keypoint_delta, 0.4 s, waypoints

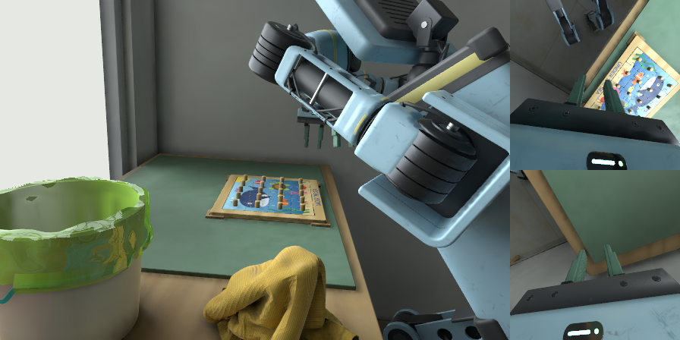R 207 248 1268, 0 100 1, -96 0 28, 33. L 237 178 956, 6 97 -24, -96 -1 -29, 33. Base. Camera 348, 1 26 96, 100 -4 0

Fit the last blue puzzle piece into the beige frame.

done
